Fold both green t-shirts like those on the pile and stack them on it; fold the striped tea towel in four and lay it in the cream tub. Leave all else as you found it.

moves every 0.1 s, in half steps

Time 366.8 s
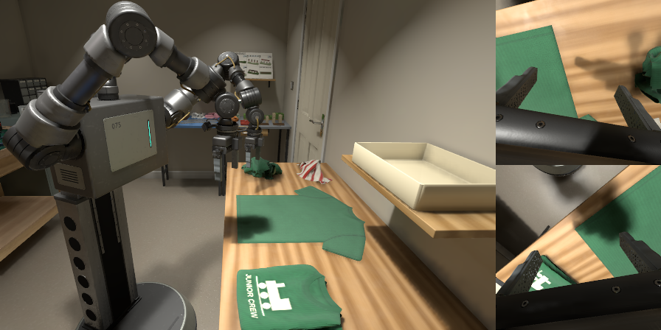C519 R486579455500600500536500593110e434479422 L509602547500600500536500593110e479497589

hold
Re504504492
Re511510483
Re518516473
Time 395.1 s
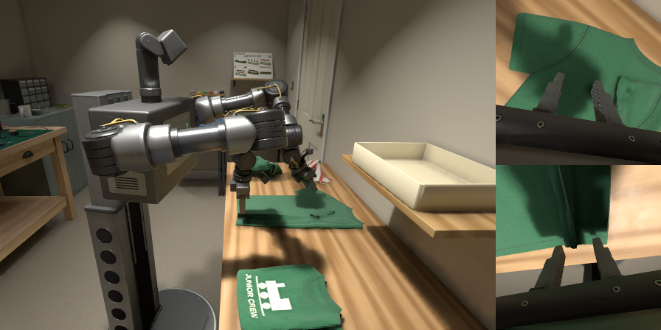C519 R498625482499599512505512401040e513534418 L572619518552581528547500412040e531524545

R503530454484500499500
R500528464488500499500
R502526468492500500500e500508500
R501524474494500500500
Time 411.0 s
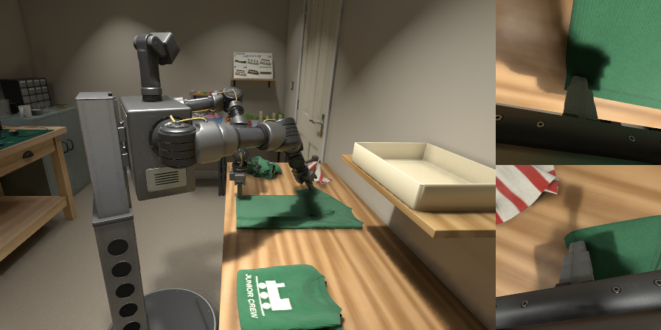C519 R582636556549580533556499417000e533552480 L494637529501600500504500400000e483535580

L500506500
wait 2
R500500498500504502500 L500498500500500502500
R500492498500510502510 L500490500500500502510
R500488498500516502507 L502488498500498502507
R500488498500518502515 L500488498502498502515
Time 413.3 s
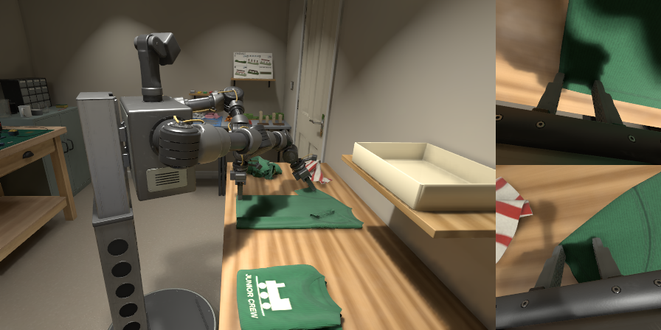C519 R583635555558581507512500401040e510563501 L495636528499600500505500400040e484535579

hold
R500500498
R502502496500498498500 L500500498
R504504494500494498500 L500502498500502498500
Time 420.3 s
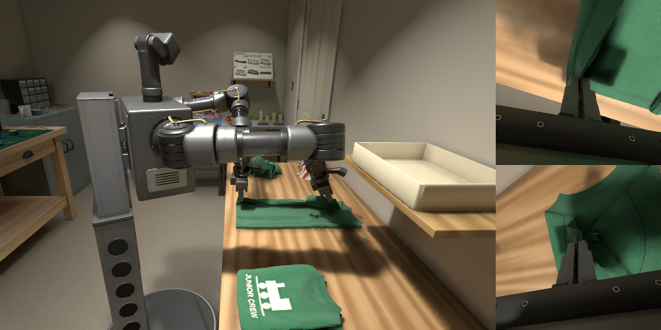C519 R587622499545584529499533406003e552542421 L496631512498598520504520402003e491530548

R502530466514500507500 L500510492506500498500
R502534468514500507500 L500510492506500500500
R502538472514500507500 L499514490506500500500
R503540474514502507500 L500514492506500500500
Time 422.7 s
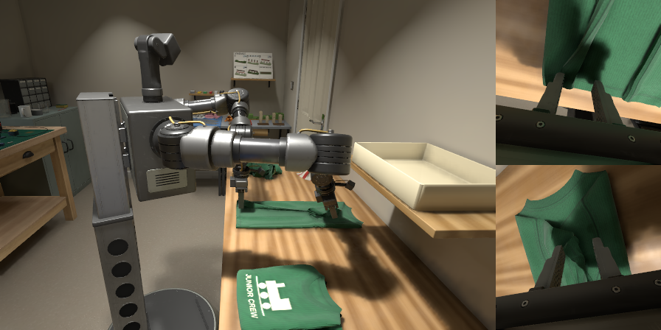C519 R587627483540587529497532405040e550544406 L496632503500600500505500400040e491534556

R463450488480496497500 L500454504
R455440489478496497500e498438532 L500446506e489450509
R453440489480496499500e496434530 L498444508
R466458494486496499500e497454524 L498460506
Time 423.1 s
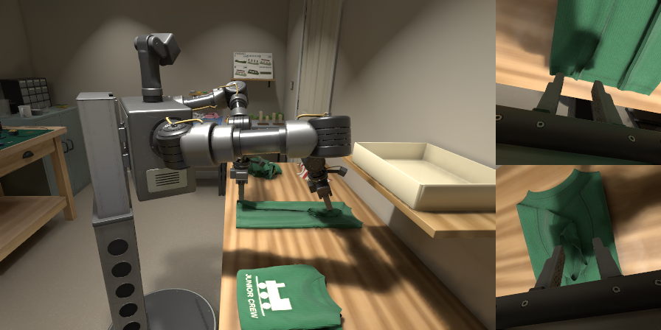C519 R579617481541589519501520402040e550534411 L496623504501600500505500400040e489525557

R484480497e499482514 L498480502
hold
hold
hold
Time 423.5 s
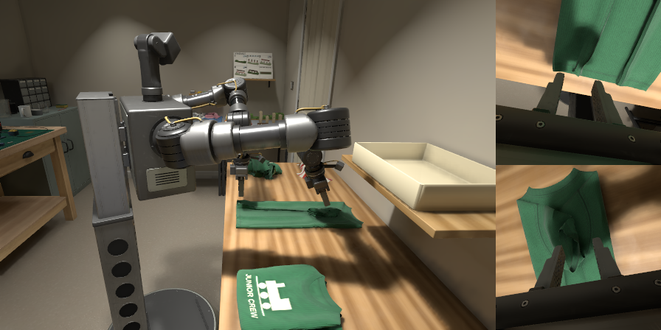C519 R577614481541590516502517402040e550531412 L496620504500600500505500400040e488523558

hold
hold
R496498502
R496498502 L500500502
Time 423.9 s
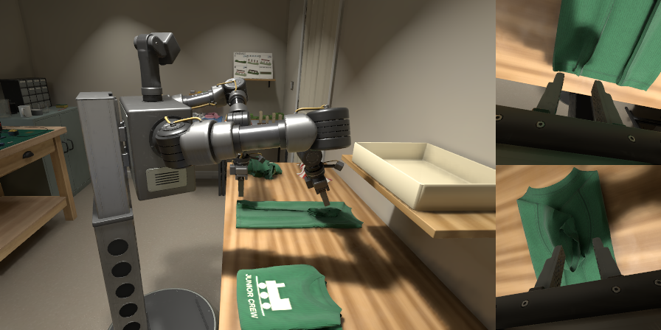C519 R577614481541590516502517402040e550531413 L496620504500600500505500400040e488523558

hold
hold
hold
hold
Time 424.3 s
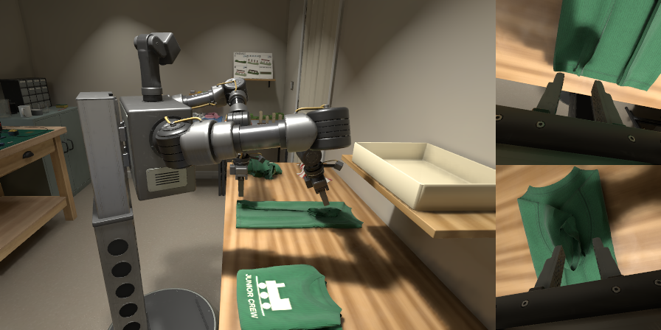C519 R576614481541590517502517402040e550531413 L496620504500600500505500400040e488523558

R482502507502508504500 L496500508498486502500
R461504512503514510500 L489500519496472504500
R447506519503520512500 L484502527494464504500
R445506519503520514500e500486534 L484502529494462502500
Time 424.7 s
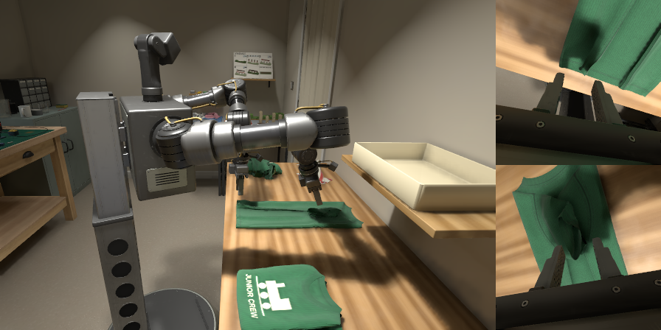C519 R570615483537592515492519402040e550531416 L494620508499600498522498402040e487525563

R445506519503520514500e498476538 L484502527494462502500
R445506515503520514500e496474536 L485500525496462504500
R445506515503520514500 L487500525496462504500
R445506517503518514500 L486500527496462504500
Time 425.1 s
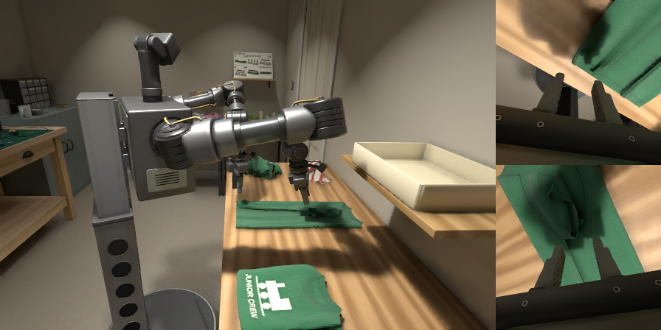C519 R560616486532594513479520404040e550527423 L492620512498600495542496410040e485527571

R447504519505518514500 L486502527494462504500
R445506519505518514500 L484502527494462504503
R445506517503520512500 L486502527494462504500
R445506517503520512500e496488532 L486500527496464504500
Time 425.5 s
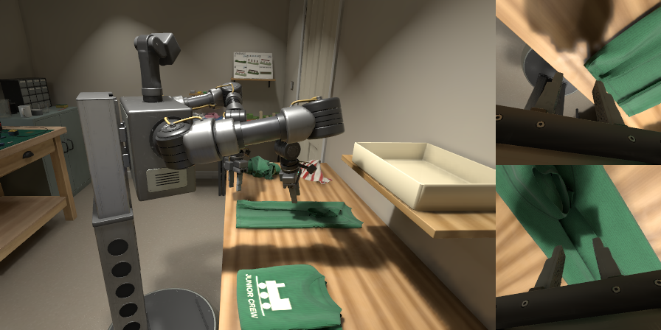C519 R549617490524596512464520409040e550528428 L489621517498599490566494425043e482529580

R445506519503520514500e494478532 L486502527496462504500
R445504519505520514503e494484528 L484502527496462502500
R445504517505518514500e497496524 L486502527496462502500
R445506517505518514500e497504526 L486500527494464504500
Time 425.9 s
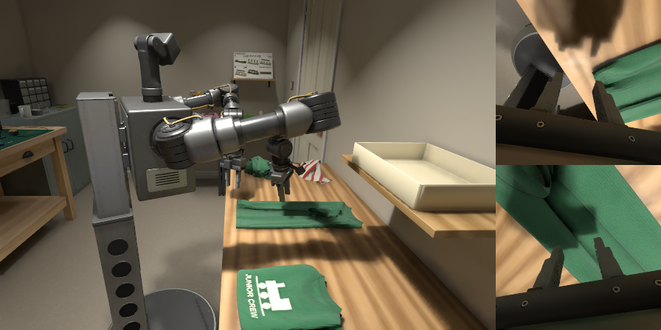C519 R539618493517598513451520415043e549525433 L487621523499599486582493444043e479531587

R445506517503518514500 L488500527494462504500
R447506519503520514500 L486502527494462504500
R447504519503520514500 L487502525496462504500
R447504517505520514500 L487502525496464504500
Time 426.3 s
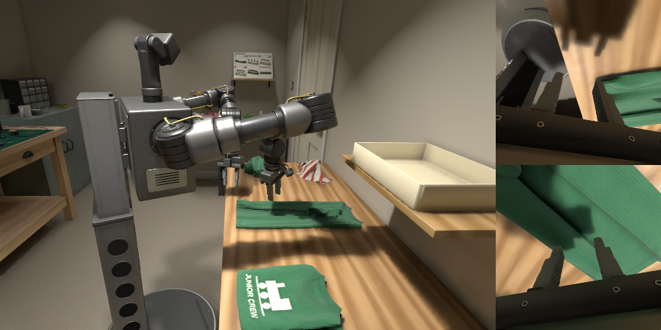C519 R529619497510599513439516422043e548526438 L484621528501598483594493466043e474533595

R445504517505518514500 L489500525496464504500
R445506517505518514500 L486500527496464504500
R445506519503518514500 L486500527496462502500e470502538
R447504521503520512500 L486502527494462502500e468502534
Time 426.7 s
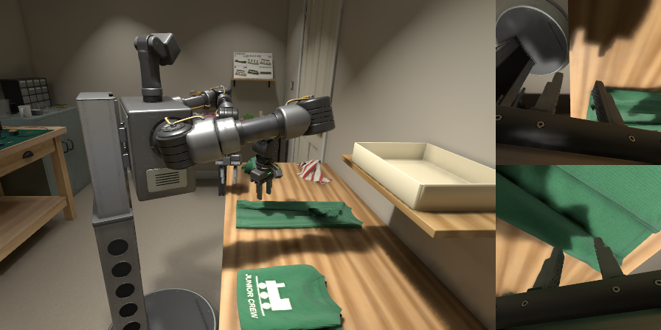C519 R519620500503599515429513431043e548528442 L482621533503598480599494489043e468534602

R445504521503520512500 L488502527494462504500
R445504519505520514500 L488502527494462504500
R445506519505518514500 L488500527496462504500
R447506517505520514500 L486500527496462504500
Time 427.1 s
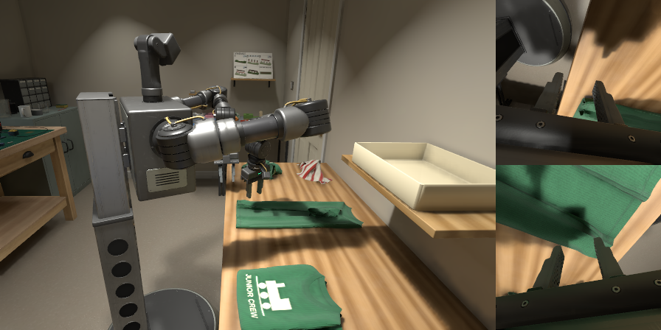C519 R509621504497598518420508441043e548531447 L480622538507597478599497515043e462535609

R447504519503520514500 L488500527496462504500
R445504519503520514500 L486502527494462502503
R445504521505518514500 L488502527494462502500
R449504517505518512500e493510526 L486502527496466504500
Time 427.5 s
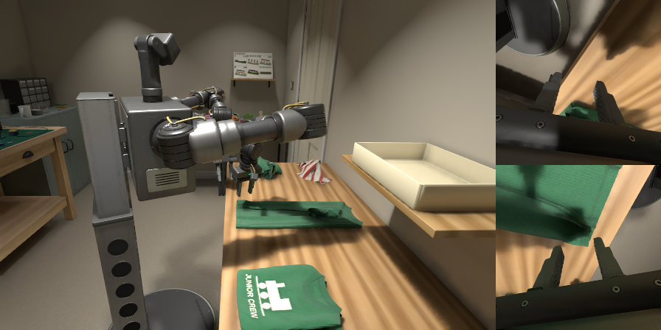C519 R498622508490597522412502452043e547534452 L477622543511597476592499538046e455536615

R465502512 L493500518498476502500
hold
R498500500500500502500
hold
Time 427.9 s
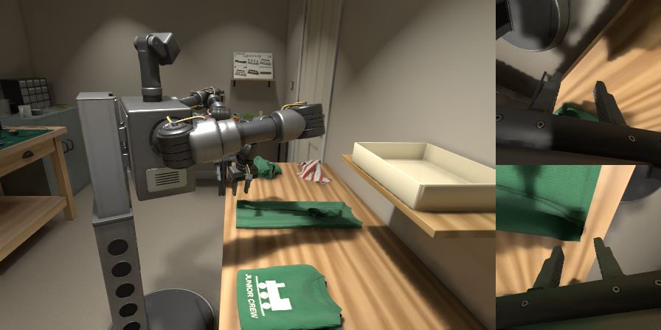C519 R495622509488597523411500455043e546535455 L477622545512596476589500545046e453537617

hold
hold
R500500500
hold
L500500500
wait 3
R500500498
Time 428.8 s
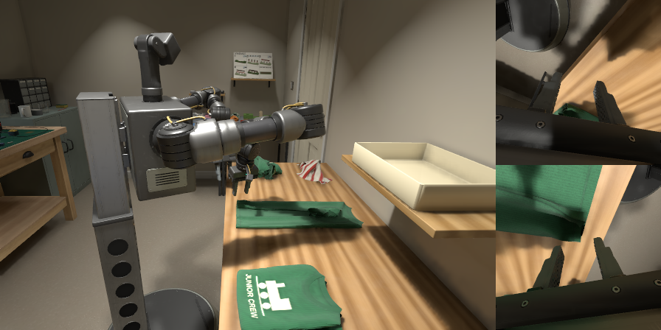C519 R495622509488597523411500455043e546535454 L477622545512596477589500545046e453537617

R502502498
hold
hold
hold
B500500499
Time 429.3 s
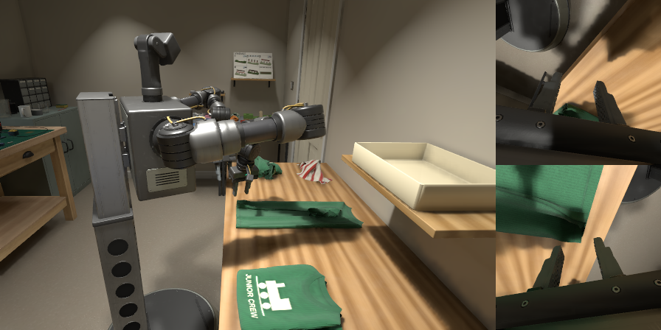C519 R496622508488597523411500455043e546535454 L477622545512596477589500545046e453537617

B500500492
B500500477
R500500498 B500500459
L502500496 B500500444
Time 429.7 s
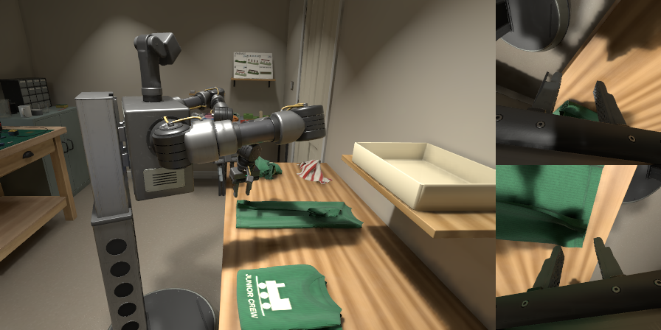C519 R497622505489597523409500459043e545535446 L479622543511596476591500542046e461537614

R502500494 B500500434
L502500496 B500500428
B500500427
B500500429
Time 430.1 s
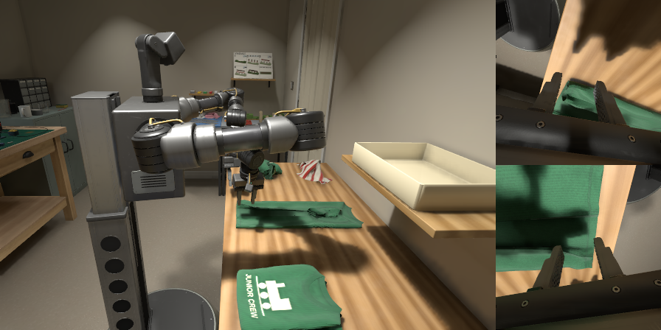C519 R502622486494597525402500479043e537535421 L493622526506596474598500521046e487537602

B500500436
B500500449
B500500464
L498500504 B500500480
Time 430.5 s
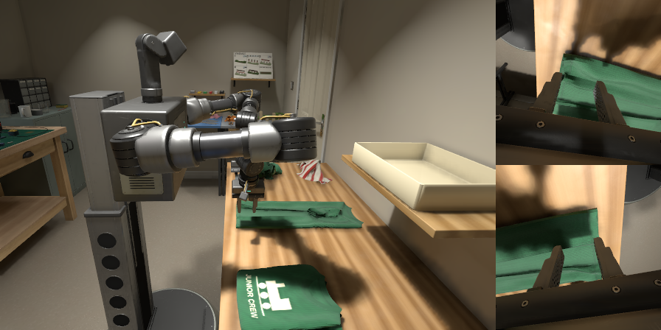C519 R503622472498597526400500494043e527535402 L500622513501597474600500506046e506537588

R500498504
hold
L500498502
hold
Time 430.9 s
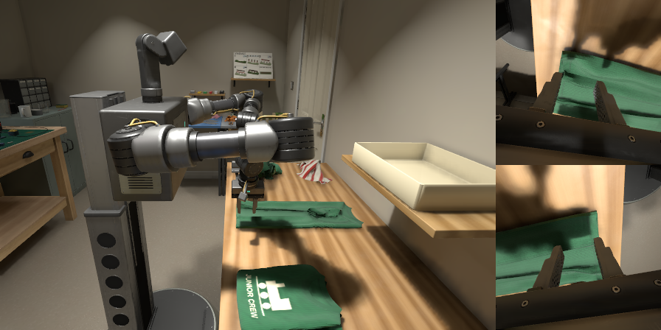C519 R502622471499597526400500495043e526535401 L500622512501596474600500505046e507537588

L500498500
R498500500
hold
hold
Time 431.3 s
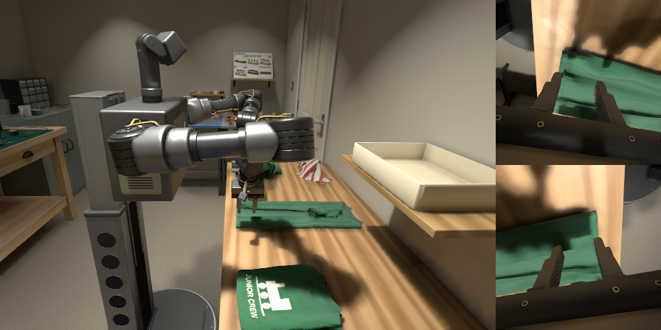C519 R502622471498597526400500495043e527535401 L500622512501596474600500505046e507536588

hold
R500504500 L500504498
R498522500 L500522494
R498540500 L503542490
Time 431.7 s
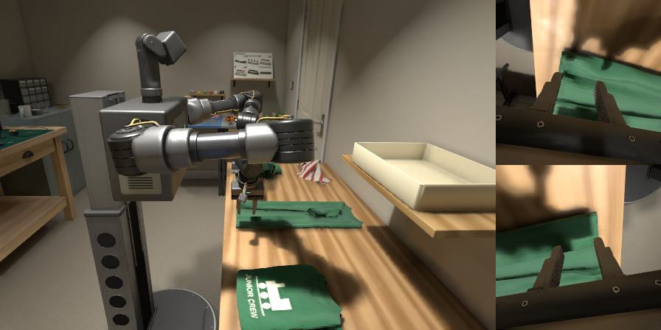C519 R502624471499597526400500495043e527536401 L500624512501596474600500505046e507538588

R498550500 L503550488
R500546502 L505546488
R500536502 L503536490
R498530502 L500530494
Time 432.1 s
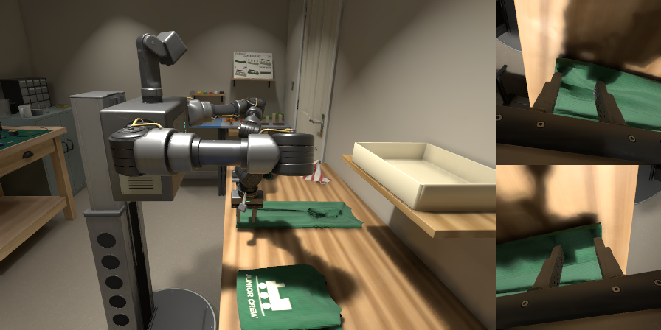C519 R502633472498597526400500495043e527544402 L501632510501597474600500505046e509546585

R498522500 L498524498
R500518502 L500518498502500500497
L500510498502500500509
R500504500
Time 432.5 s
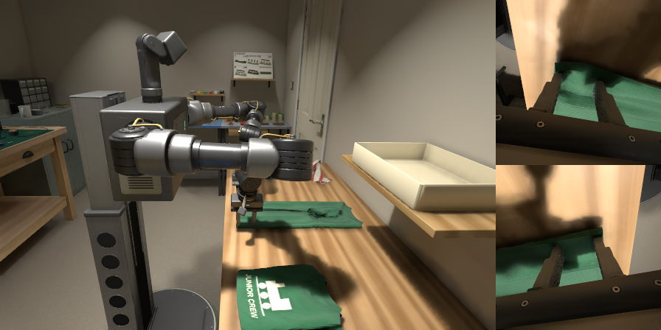C519 R502636472498597526400500495043e527548402 L501635509501597475600500505045e510549584

hold
hold
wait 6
L500500498
hold
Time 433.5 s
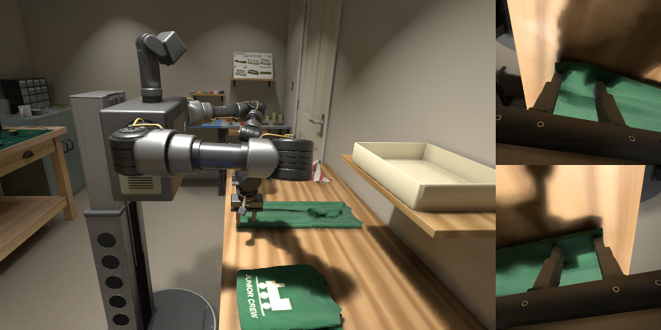C519 R502635472498597526400500495043e527547402 L501636509501597475600500505045e510549584

hold
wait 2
R500504500 L500502500
R500506502 L500504500
R500506502
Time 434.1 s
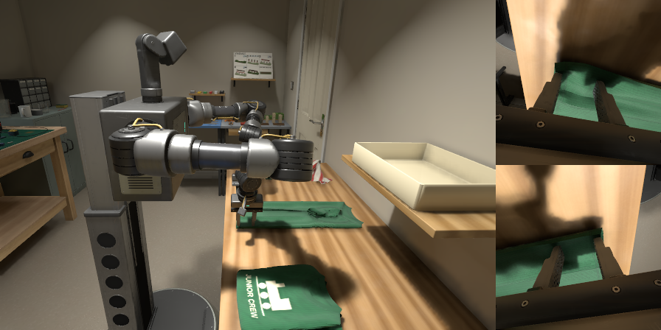C519 R502636472498597526400500495043e527548402 L501636509501597475600500505045e510549584

R500506502
L500502498
R500506500500500500497 L500504498498500500495
hold
L500502500500500500495
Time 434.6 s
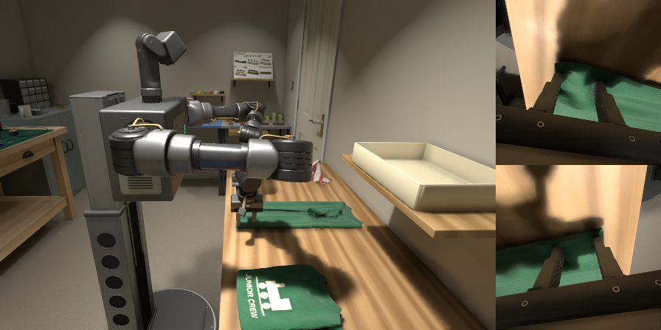C519 R502636472498597526400500495043e527548402 L501636509501597474600500505044e510550584

hold
R500506500500500500497 L500504500
hold
L500504500
hold
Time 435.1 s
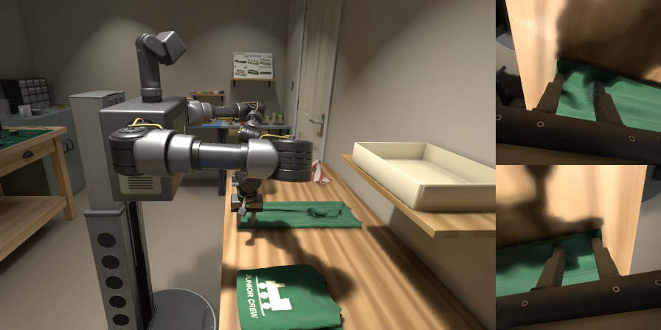C519 R502636472499597526400500495038e527548402 L500636509501597474600500505040e510550584

R500506500500500500497 L500504500500500500494
hold
hold
L502504500
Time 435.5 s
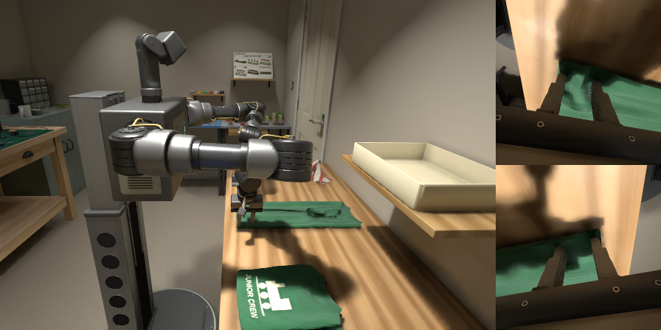C519 R502636472499597526400500495035e527548402 L500636509501597474600500505035e510550584

R500506500500500500494 L502506500500500500495
hold
R500506500500500500495 L500504500500500500494
hold
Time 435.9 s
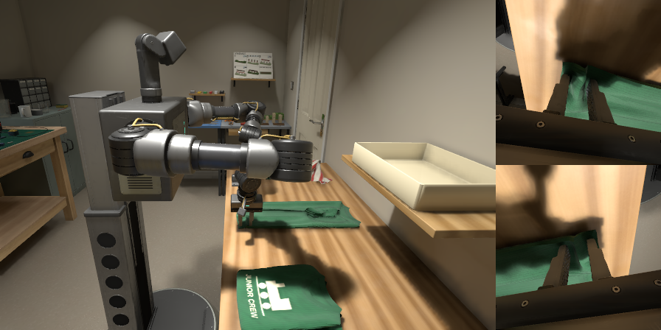C519 R502636472499597526400500495026e527548402 L500636509501597474600500505025e510550584

R502506500500500500494 L502504500500500500495
hold
R502508500500500500494 L502504500500498500494
hold
